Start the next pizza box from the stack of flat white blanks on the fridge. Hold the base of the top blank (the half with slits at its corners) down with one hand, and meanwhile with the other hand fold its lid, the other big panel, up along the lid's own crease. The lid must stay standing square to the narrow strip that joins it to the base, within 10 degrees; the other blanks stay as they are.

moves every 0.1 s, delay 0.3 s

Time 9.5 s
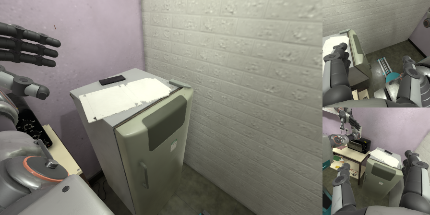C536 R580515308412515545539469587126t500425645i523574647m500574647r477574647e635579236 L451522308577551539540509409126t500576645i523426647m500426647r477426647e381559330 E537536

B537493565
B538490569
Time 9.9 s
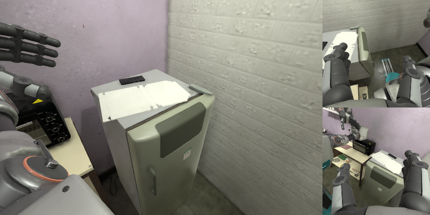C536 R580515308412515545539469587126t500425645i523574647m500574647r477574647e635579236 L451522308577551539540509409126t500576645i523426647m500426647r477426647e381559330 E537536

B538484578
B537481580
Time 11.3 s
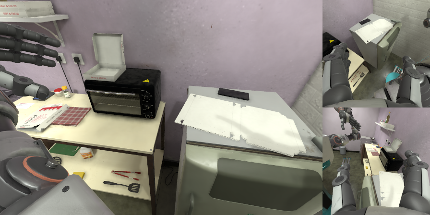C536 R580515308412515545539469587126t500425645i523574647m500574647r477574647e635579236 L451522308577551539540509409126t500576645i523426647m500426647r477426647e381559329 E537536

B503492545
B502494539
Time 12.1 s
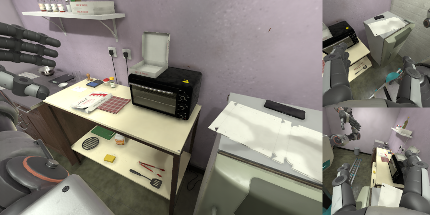C536 R580515308412515545539469587126t500425645i523574647m500574647r477574647e635579236 L451522308577551539540509409126t500576645i523426647m500426647r477426647e381559330 E537536

hold
hold
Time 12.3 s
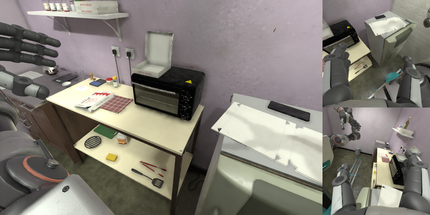C536 R580515308412515545539469587126t500425645i523574647m500574647r477574647e635579236 L451522308577551539540509409126t500576645i523426647m500426647r477426647e381559329 E537536

hold
E497500
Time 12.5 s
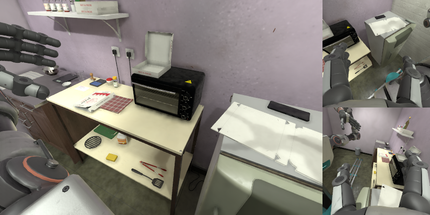C536 R580515308412515545539469587126t500425645i523574647m500574647r477574647e635579236 L451522308577551539540509409126t500576645i523426647m500426647r477426647e381559330 E537536

E480498
E450495
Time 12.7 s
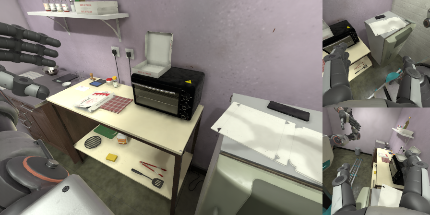C536 R580515308412515545539469587126t500425645i523574647m500574647r477574647e635579236 L451522308577551539540509409126t500576645i523426647m500426647r477426647e381559329 E537536

E417492
E390489
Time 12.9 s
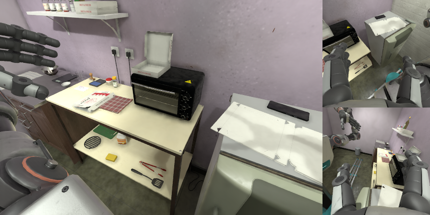C536 R578515310411515543537469587126t500425645i523574647m500574647r477574647e635579239 L449522307576551540542509410126t500576645i523426647m500426647r477426647e379559327 E536536

E377488
E381488
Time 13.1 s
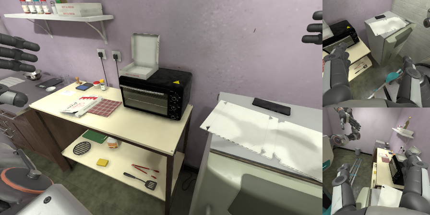C535 R564516320405515529523469592126t500425645i523574647m500574647r477574647e631580259 L437523298569551552555509417126t500576645i523426647m500426647r477426647e365559307 E527535

E401490
E435494
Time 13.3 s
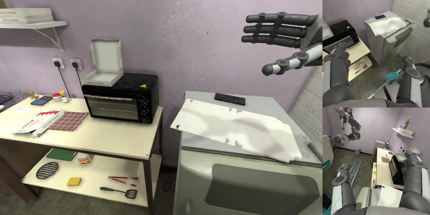C533 R537516333401515503498469595126t500425645i523574647m500574647r477574647e618580292 L420523278553551568575509435126t500576645i523426647m500426647r477426647e348560267 E512534

hold
hold
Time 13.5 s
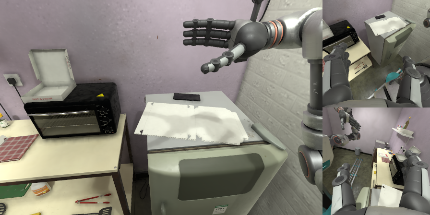C532 R510517339403515479475469592126t500425645i523574647m500574647r477574647e598581318 L410524257535551579589509455126t500576645i523426647m500426647r477426647e343561229 E498532

hold
hold
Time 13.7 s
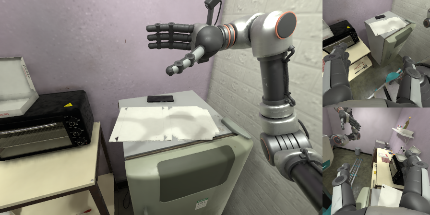C531 R498517339406515469466469589126t500425645i523574647m500574647r477574647e588581327 L407524247526551582593509464126t500576645i523426647m500426647r477426647e343561212 E492532

hold
hold
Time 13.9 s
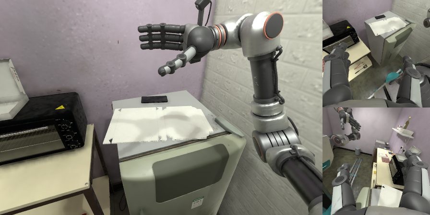C531 R496517339407515468465469588126t500425645i523574647m500574647r477574647e587581329 L407524246525551582594509466126t500576645i523426647m500426647r477426647e343561210 E491532

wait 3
Le499498505
R501501501500501500500 L501501503500500499500
R505505505498504499500 L503503513501501495500
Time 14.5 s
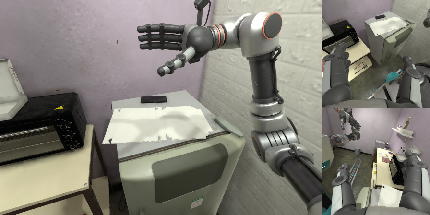C531 R496517339407515468465469588126t500425645i523574647m500574647r477574647e587581329 L407524246525551582594509466126t500576645i523426647m500426647r477426647e343561210 E491532

R510509510496507498500 L506506524501502491500
R515513516494511496500 L509509537501503487500
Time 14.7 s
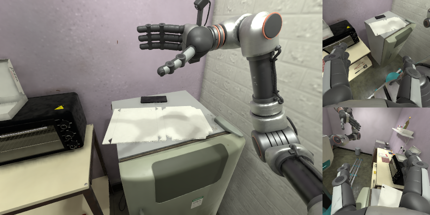C531 R497517339406515468465469588126t500425645i523574647m500574647r477574647e587581329 L407524247526551582594508466126t500576645i523426647m500426647r477426647e343561212 E491532

R518516520493514495500 L512511547501504485500
R518518521492515495500 L513512551501503485500
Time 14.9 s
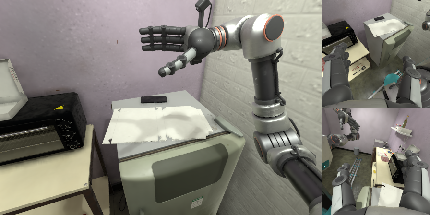C531 R499519341405515473469472591126t500425645i523574647m500574647r477574647e590582328 L409526252530548582593502464126t500576645i523426647m500426647r477426647e343565215 E491532

R518518520492515496500 L513512551501502486500
R518518519492515496500 L513511550501502487500e506527518
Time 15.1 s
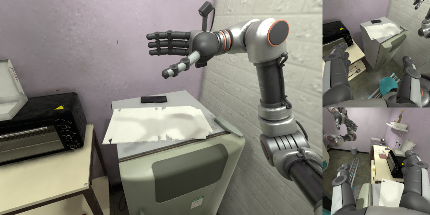C531 R502523346403518482478478595126t500425645i523574647m500574647r477574647e596584325 L411528262538544581592492462126t500576645i523426647m500426647r477426647e344572219 E491532

R518517518493515495500 L514511549500502488500e506519516
R517518519493514495500 L515511549499502490500
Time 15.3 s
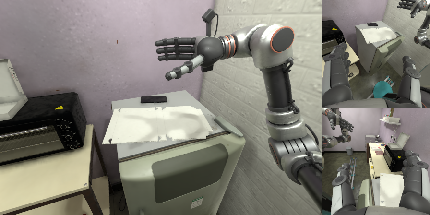C531 R506527350402520492489485598126t500425645i523574647m500574647r477574647e601585322 L414531273544540581590482460126t500576645i523426647m500426647r477426647e345578222 E491532

R517518520492514495500 L515512550499501492500
R517519519492515495500 L516512549498501493500
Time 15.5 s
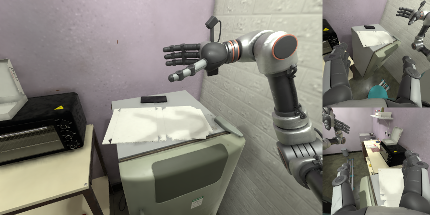C531 R510531355403523502500491600126t500425645i523574647m500574647r477574647e606586320 L418533285549536580587474458126t500576645i523426647m500426647r477426647e346582226 E491532

R517519519493515495500 L518513548498502494500
R516519519493515495500 L519514547498501496500e496482513
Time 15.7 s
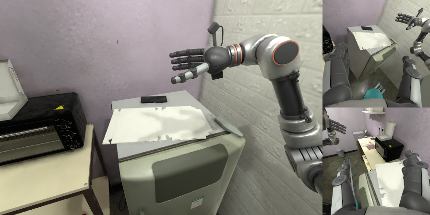C531 R514535359404527511510497599126t500425645i523574647m500574647r477574647e610586317 L421536296552534579585468458126t500576645i523426647m500426647r477426647e346582227 E491532

R516519519492515495500 L519515547498501497500e503494534
R516519520492515495500 L521516547498501498500e511508550
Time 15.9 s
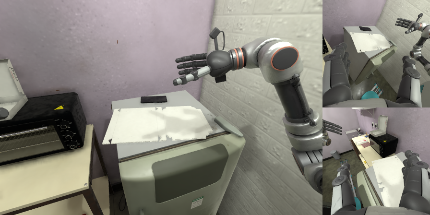C531 R518539364407532520522502598126t500425645i523574647m500574647r477574647e614586315 L425539306555533577582463457126t500576645i523426647m500426647r477426647e345578227 E491532

R515521521493515495500 L523517547498502500500
R515521520493515495500 L525518545498502502500
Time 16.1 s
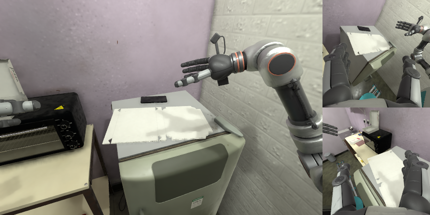C531 R522544369411537528533507594126t500425645i523574647m500574647r477574647e617586314 L429542317556533576581461457126t500576645i523426647m500426647r477426647e346576235 E491532

R515520518492515495500 L526519543498502503500
R514520517492515495500 L526520541498502504500
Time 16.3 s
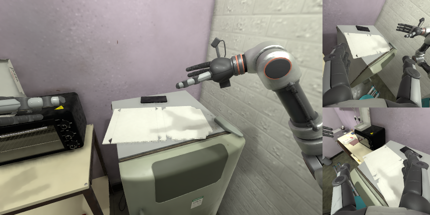C531 R525548373417542536544511589126t500425645i523574647m500574647r477574647e619586312 L435546327558534574580460456126t500576645i523426647m500426647r477426647e349579247 E491532

R513521518493515495500 L526521540498503505500
R513522518493515495500 L527523540499503506500
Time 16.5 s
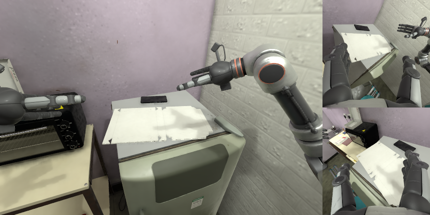C531 R529553377423547542554514583126t500425645i523574647m500574647r477574647e620585311 L441550336559537572580461455126t500576645i523426647m500426647r477426647e354582258 E491532

R513523518493515495500 L528524539499503507500
R512523518492515496500 L529525538500504508500
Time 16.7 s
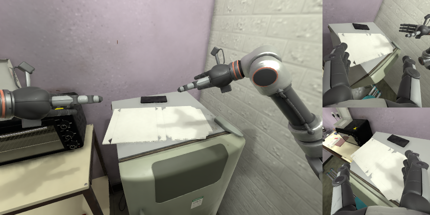C531 R532558382430553548564517575126t500425645i523574647m500574647r477574647e620585312 L446555345559540570580463453126t500576645i523426647m500426647r477426647e360584267 E491532

R511524518492515496500 L529527536500504509500
R510524517493515495500 L529528534501504510500
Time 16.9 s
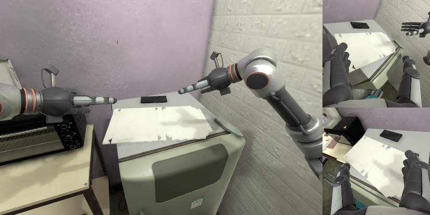C531 R535563386438558552573518566126t500425645i523574647m500574647r477574647e620586311 L453561354559544568581466451126t500576645i523426647m500426647r477426647e366586275 E491532

R509525516493515495500 L529529533502504511500
R508526516492515495500 L528531532503505511500
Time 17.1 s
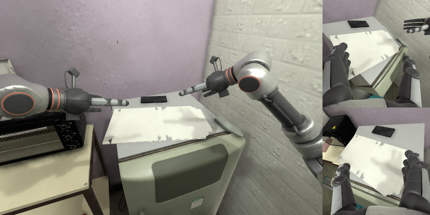C531 R538569390446563555580520556126t500425645i523574647m500574647r477574647e618586312 L459567362558548566581472448126t500576645i523426647m500426647r477426647e372587281 E491532

R507527516492514495500 L528533531503506512500
R506528514493514495500 L528534530503505513500
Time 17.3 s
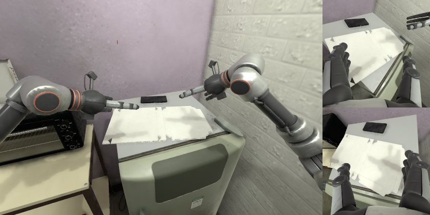C531 R540575394455568557587520545126t500425645i523574647m500574647r477574647e616587314 L466573369557551564581479445126t500576645i523426647m500426647r477426647e378587287 E491532

R504528513493515495500 L527534528504505513500
R503526510493514495500 L524532524505505511500
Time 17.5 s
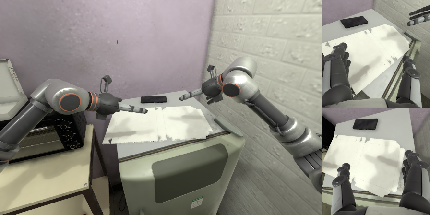C531 R542581397464574557592519534126t500425645i523574647m500574647r477574647e613587315 L473581376555555563580488441126t500576645i523426647m500426647r477426647e384588292 E491532

R500523508494511496500 L520528520505505510500
R498518505496508497500 L515522514504504508500
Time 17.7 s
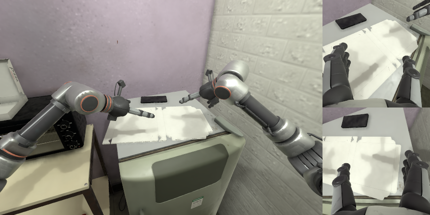C531 R543587400473578556596517523126t500425645i523574647m500574647r477574647e610589317 L479588382552559562578497437126t500576645i523426647m500426647r477426647e391588296 E491532

R499512503497506497500 L510516510502502506500
R500506501 L505508505501501503500
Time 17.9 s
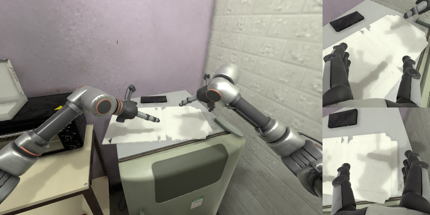C531 R543593402480581555598515513126t500425645i523574647m500574647r477574647e607589318 L483595386550560562575505434126t500576645i523426647m500426647r477426647e396588298 E491532

R500501500500501500500
hold
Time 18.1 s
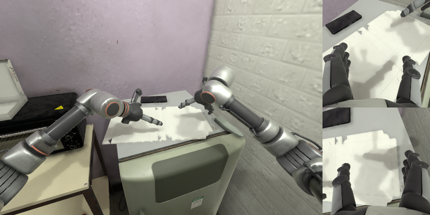C531 R543596403485583553599513508126t500425645i523574647m500574647r477574647e605590319 L486599389549562562573510433126t500576645i523426647m500426647r477426647e399588300 E491532

L499500500
hold
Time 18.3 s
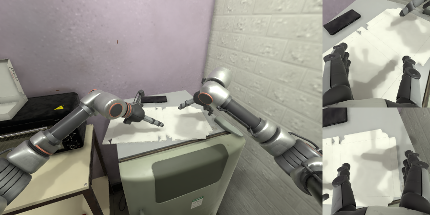C531 R543596403485583553599513507126t500425645i523574647m500574647r477574647e604590319 L486599389549562562573511432126t500576645i523426647m500426647r477426647e399588300 E491532

hold
R498504502 L500501500
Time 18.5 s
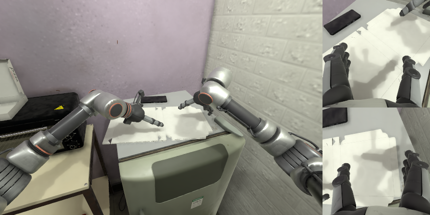C531 R543596403485583554599513507126t500425645i523574647m500574647r477574647e605590319 L486599389549561562573511432126t500576645i523426647m500426647r477426647e399588300 E491532

R495509505 L499502501
R492513506 L498502501
R491514506500499500500 L498503501
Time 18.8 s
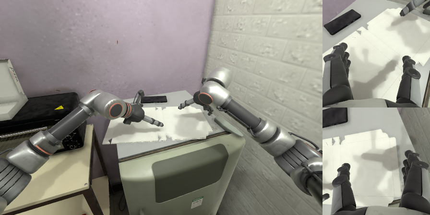C531 R543597403485583553599513507126t500425645i523574647m500574647r477574647e604590319 L486599389549562562573511432126t500576645i523426647m500426647r477426647e399589300 E491532

R494512505 L499503501
R498509502 L499502501
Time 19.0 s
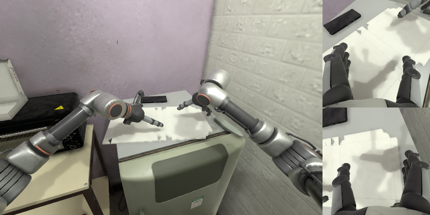C531 R541599405485583553599513507126t500425645i523574647m500574647r477574647e602592320 L486600390549562562573511432126t500576645i523426647m500426647r477426647e399589300 E491532

R501505500 L499502501
R503501500 L499503501
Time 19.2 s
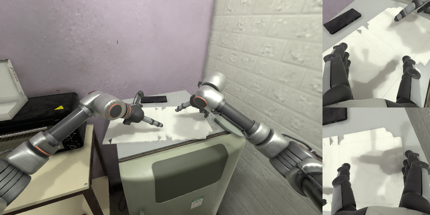C531 R540602406485583553599513508126t500425645i523574647m500574647r477574647e602593319 L486600390549561562573510432126t500576645i523426647m500426647r477426647e399589300 E491532

R504501500 L499503501
L499503502
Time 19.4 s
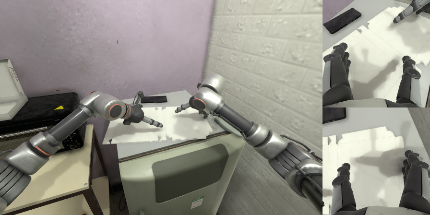C531 R540603406485583553599513508126t500425645i523574647m500574647r477574647e601593319 L485601390549561562573511432126t500576645i523426647m500426647r477426647e399589300 E491532

R501500501 L498503502
hold
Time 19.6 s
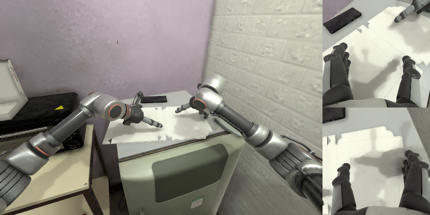C531 R541603406485583553599513508126t500425645i523574647m500574647r477574647e602593319 L485601390549561562573511432126t500576645i523426647m500426647r477426647e399590300 E491532

R501500500 L499502501
L499503501
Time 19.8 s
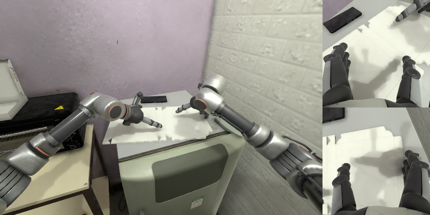C531 R541603406485583553599513508126t500425645i523574647m500574647r477574647e602593319 L485602391549562562573511432126t500576645i523426647m500426647r477426647e399590299 E491532

L499503501
R501500500 L498502501500499500500
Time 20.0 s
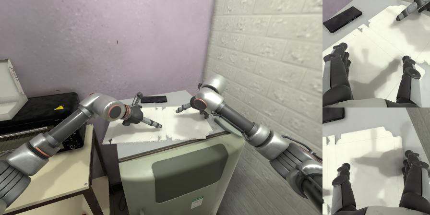C531 R541603406485583553599513508126t500425645i523574647m500574647r477574647e602593319 L484602391549561562573511432126t500576645i523426647m500426647r477426647e399590299 E491532

L498502501
L499502501
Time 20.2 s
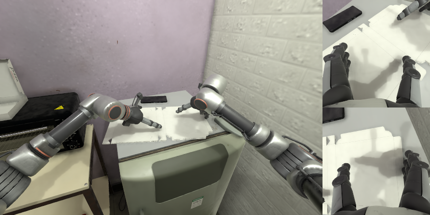C531 R541603406485583553599513508126t500425645i523574647m500574647r477574647e602593319 L484603391549562562573511432126t500576645i523426647m500426647r477426647e399590299 E491532

R501500500 L499503501
L499503501
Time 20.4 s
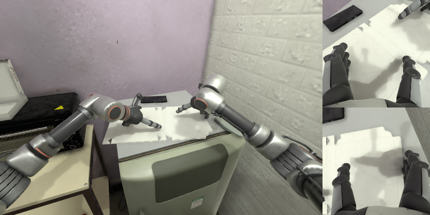C531 R541603406485583553599513508126t500425645i523574647m500574647r477574647e602593319 L484604391548562562574511433126t500576645i523426647m500426647r477426647e398590299 E491532

L499503501
L500505501
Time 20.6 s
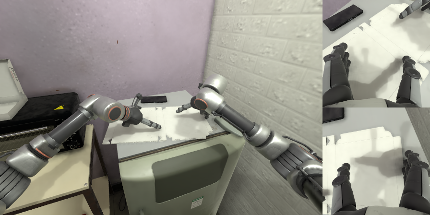C531 R542603406485583553599513508126t500425645i523574647m500574647r477574647e603593319 L484604392548562562574510433126t500576645i523426647m500426647r477426647e398591299 E491532

L500506501
R498499500e501497501 L500506500
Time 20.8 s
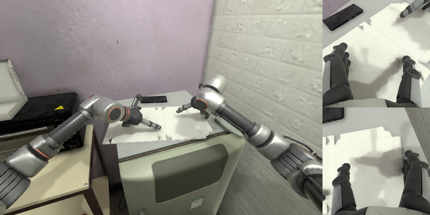C531 R542603406485583553599513508126t500425645i523574647m500574647r477574647e603593319 L483605392548561562574510433126t500576645i523426647m500426647r477426647e398591299 E491532

R497498500 L500504500
hold
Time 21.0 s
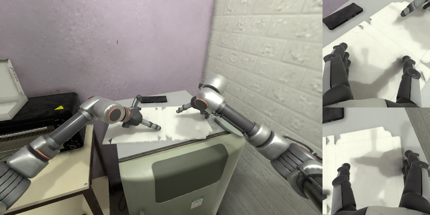C531 R542603406485583553599513508126t500425645i523574647m500574647r477574647e603593319 L483606392548561563574511433126t500576645i523426647m500426647r477426647e399592299 E491532

hold
hold
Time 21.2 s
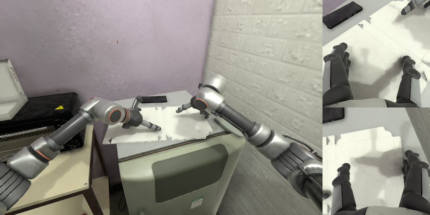C531 R541603406485583553599513508126t500425645i523574647m500574647r477574647e603592319 L483607392548561563574511433126t500576645i523426647m500426647r477426647e398592298 E491532

R498502501 L500500500
R496503501500499500500 L500499499
R497504500 L500498500500499500500
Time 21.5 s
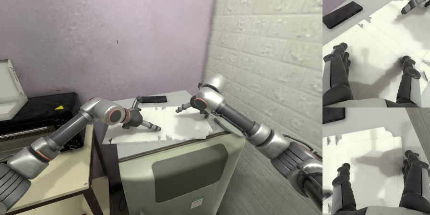C531 R541603406485583553599513508126t500425645i523574647m500574647r477574647e603592319 L483607392548561563574511433126t500576645i523426647m500426647r477426647e399592299 E491532

R499505500 L500499500
R502504500
